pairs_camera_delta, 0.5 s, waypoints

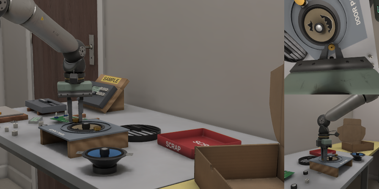R -222 78 1577, 0 99 16, -98 3 -20, 21. Camera 408, 0 -99 -16

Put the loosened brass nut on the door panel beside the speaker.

position x=+0 y=-3 z=-1 rotation rx=-0.1 ry=-47.3 rz=-7.6 grip=-21
